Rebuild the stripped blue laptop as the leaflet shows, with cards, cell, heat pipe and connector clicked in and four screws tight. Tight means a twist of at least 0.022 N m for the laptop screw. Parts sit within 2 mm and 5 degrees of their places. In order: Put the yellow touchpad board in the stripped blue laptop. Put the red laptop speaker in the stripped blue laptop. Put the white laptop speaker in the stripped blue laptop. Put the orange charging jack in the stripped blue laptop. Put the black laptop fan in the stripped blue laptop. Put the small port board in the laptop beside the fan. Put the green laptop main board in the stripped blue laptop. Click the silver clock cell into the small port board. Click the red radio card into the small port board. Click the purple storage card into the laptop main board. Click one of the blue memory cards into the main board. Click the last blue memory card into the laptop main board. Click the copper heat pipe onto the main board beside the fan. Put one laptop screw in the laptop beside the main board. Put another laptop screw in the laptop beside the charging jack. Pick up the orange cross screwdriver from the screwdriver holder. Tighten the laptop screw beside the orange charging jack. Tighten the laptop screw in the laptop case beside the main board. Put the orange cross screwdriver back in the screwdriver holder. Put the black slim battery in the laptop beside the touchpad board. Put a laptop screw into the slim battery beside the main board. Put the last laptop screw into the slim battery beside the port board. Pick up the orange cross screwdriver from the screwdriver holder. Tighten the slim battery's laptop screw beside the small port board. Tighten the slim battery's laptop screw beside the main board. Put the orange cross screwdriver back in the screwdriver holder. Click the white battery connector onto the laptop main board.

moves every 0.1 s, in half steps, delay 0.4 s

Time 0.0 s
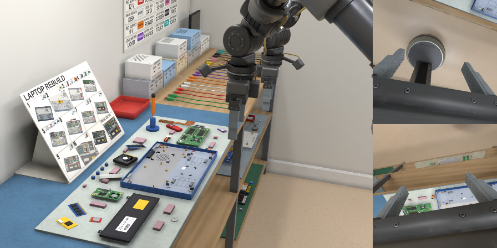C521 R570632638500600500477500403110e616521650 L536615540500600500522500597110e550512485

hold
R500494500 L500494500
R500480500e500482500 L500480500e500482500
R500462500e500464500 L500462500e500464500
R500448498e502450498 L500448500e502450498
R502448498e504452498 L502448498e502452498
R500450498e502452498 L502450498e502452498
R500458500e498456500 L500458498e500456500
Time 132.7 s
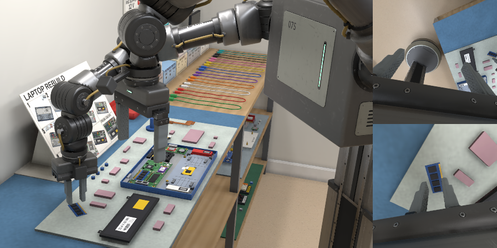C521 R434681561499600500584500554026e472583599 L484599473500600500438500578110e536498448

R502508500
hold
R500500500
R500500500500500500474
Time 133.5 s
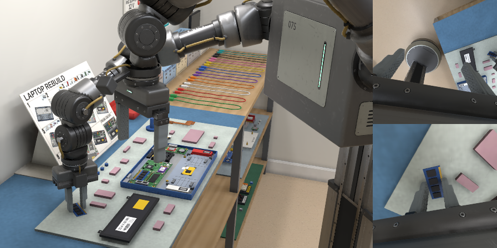C521 R434686560500600500584500554026e473587596 L484599473500600500438500578110e536498448

hold
hold
hold
hold
hold
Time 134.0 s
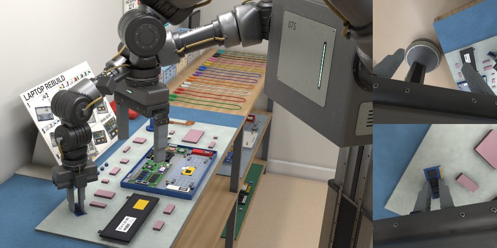C521 R434686560500600500584500554015e473587596 L484599473500600500438500578110e536498448

R500484500
R502466500500498500500
R509446509500488500500
R524440522500472500500
R543454540500444500500
R562476555500420500500
R579492567500402498500
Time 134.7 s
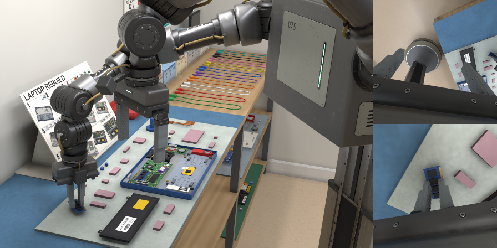C521 R434682560500600500584500555015e473585597 L484599472500600500438500578110e536498448

R584498573500392498500
R588500575500388498500
R586500573500388498500
R588500573500388498500
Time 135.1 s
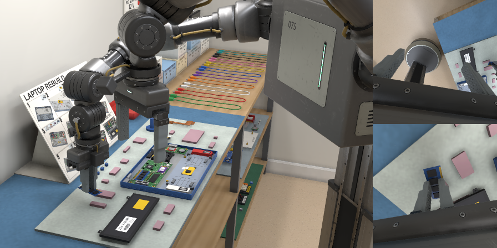C521 R444674569499600500554500584015e472578612 L484599472500600500438500578110e536498448

R586500575500388498500e530482579
R586500575500388500500e532480575
R584502573500392500500
R575510562500406498500
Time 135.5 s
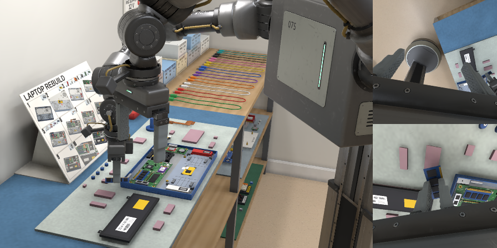C521 R461674583500600500479500598015e475574631 L484599473500600500438500578110e536498448

R560518551500424498500
R537522533500450498500
R519520518500472500500
R506512504
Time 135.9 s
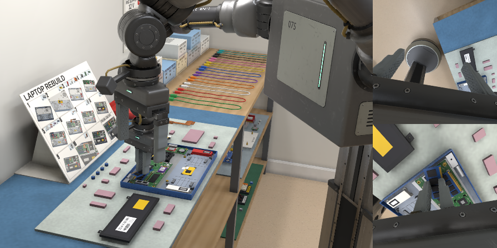C521 R478675598499600500418499557015e482570646 L484599473500600500438500578110e536498448

hold
hold
R500498500
hold
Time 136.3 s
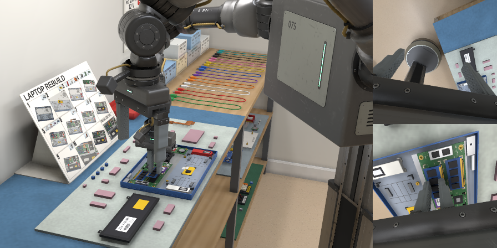C521 R485679604500600500404500529015e486572653 L484599473500600500438500578110e536498448

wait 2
R500504498
R498510498
R498514498
R498516498
R500514498
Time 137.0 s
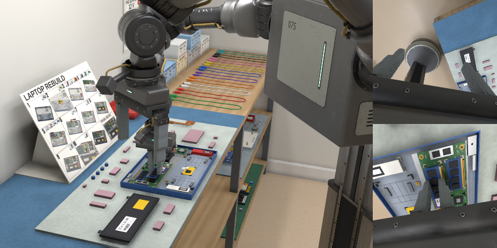C521 R485679604500600500404500529015e487572653 L484599473500600500438500578110e536498448

R500512500
R500508500
R500506500
R500506500
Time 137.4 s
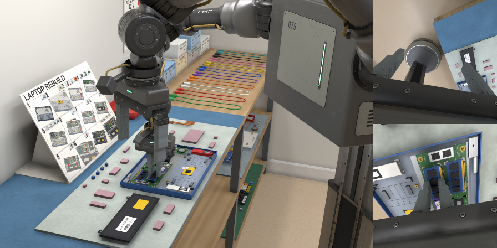C521 R485681604500600500404500529015e486574652 L484599473500600500438500578110e536498448

hold
R500504498
R500502498
hold
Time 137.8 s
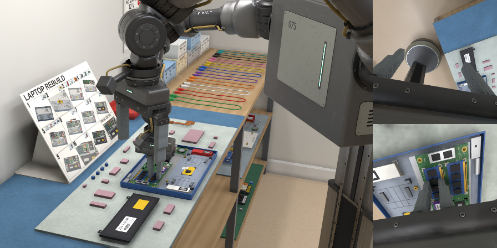C521 R485683604500600500404500529015e486575652 L484599473500600500438500578110e536498448

hold
hold
R500500500
R500498498500498500514
R500498498500498500507
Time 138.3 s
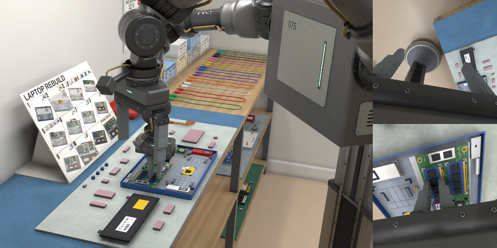C521 R485683604500600501404500529015e486575652 L484599473500600500438500578110e536498448

hold
hold
hold
hold
R500496502
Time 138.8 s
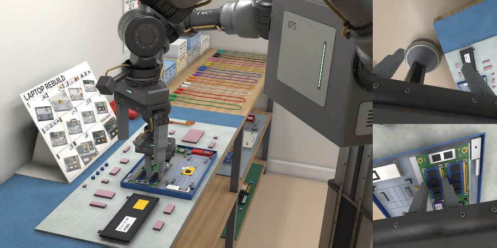C521 R485683603500600501404500528022e486575652 L484599473500600500438500578110e536498448

R500490500
R500478500
R500468502
R503464514
R508468531500502500503
R515480563e540474555
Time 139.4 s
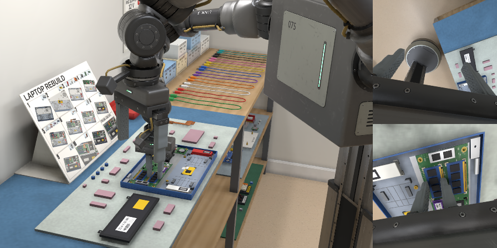C521 R485682604500600500404500528022e486574652 L484599473500600500438500578110e536498448

R521494592
R525500616
R528500627
R529500633
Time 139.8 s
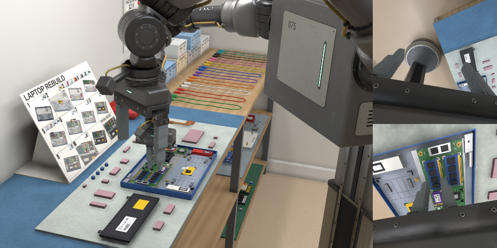C521 R485675606500600500404500528022e488570656 L484599472500600500438500578110e536498448

R529500633500498500500
R529500631
R529498633
R529500633
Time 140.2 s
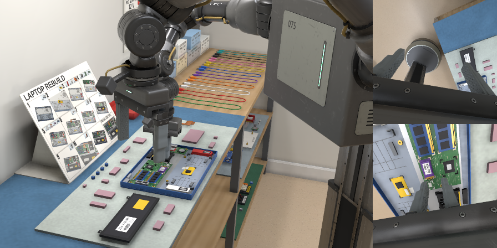C521 R490674627500600500404500529025e504566673 L484599473500600500438500578110e536498448

R527500633
R527500631e578488523
R527498633e569496518
R527500631e549492514
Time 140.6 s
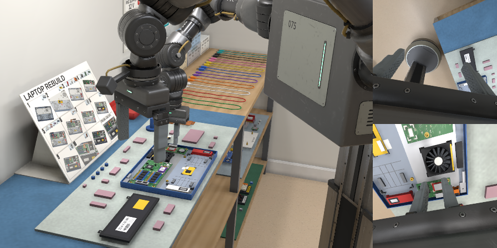C521 R496674654500600500404500528025e526563687 L484599473500600500438500578110e536498448

R529500633e527482508
R529500631e508478503
R528498629e492482497
R526500627e476492494 Le498496500
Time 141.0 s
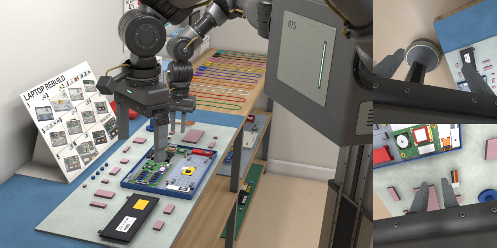C521 R501674680500600500404500528025e542560692 L484599473500600500438500578110e536498448

R524506620e464502493
R520518596e459518491
R515528567e457528488
R507528533
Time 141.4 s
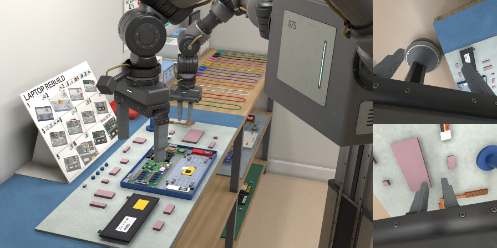C521 R507674707500600500404500528025e545557693 L484599473500600500438500578110e536497448

R503522512
R500512500
hold
hold
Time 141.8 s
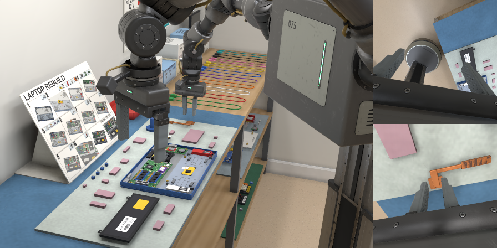C521 R511678727500600500404500527025e537560691 L484599473500600500438500578110e536497448

hold
hold
R500506500
R502512500
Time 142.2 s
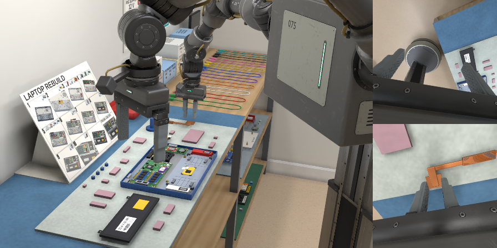C521 R512681728500600500404500528025e534562690 L484599473500600500438500578110e536497448

R502520500
R502524500
R502522500
R502516498
hold
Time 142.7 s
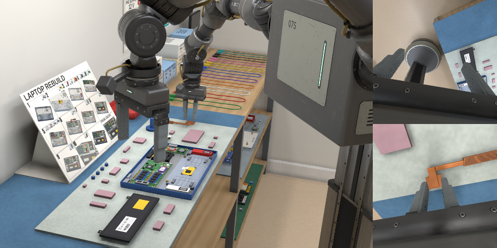C521 R512682728500600500404500528025e534563690 L484599473500600500438500578110e536497448

R500502500
hold
R500500500500500500475
hold
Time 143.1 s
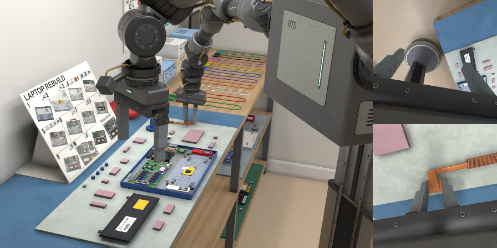C521 R512686728500600500404500528025e531567688 L484599473500600500438500578110e536497448

hold
hold
hold
hold
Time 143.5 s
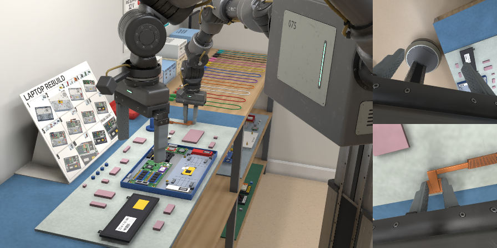C521 R512686728500600500404500528025e531567688 L484599473500600500438500578110e536497448

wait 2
R500484500
R498466496500502500500
R495446484500516500500
R489440461500532500500
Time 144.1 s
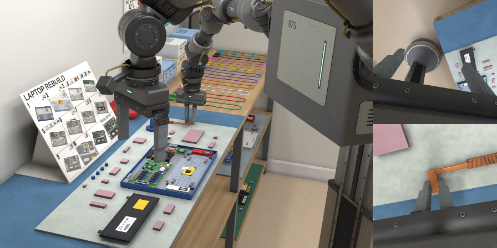C521 R512686728500600500404500528015e531567688 L484599473500600500438500578110e536497448

R480452430500560500500
R470476401498584500500
R462494380498602500500
R458500372498608500500
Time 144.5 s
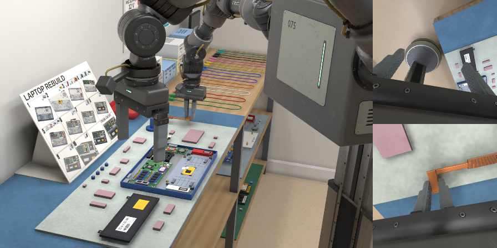C521 R511679726500600500406500534015e535562690 L484599473500600500438500578110e536497448

R457500368500612500500
R457500368500610500500
R459500368500598500500
R460500370498582500500
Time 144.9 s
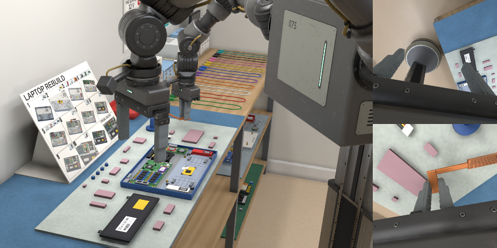C521 R505674706500600500441500581015e542555692 L484599473500600500438500578110e536497448

R459500368498556500500
R459500368500530500500
R457500368500512500500
R457500370
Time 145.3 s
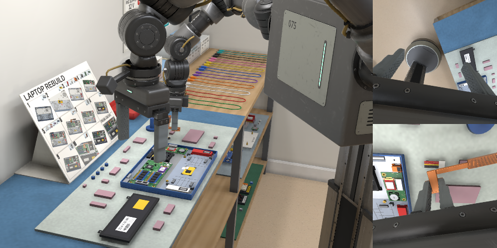C521 R497674680500600501509500600015e537558691 L484599473500600500438500578110e536497448

R459500368
R460502370e407532438
R465508385
R470514405
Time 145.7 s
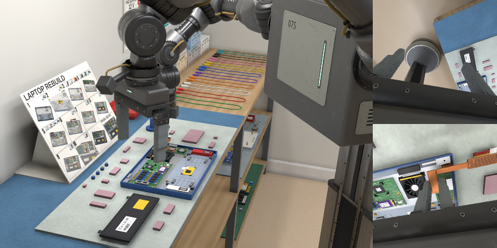C521 R488674654500600500529500596015e525564686 L484599473500600500438500578110e536497448

R481520438
R491520467
R497512488
R500504498
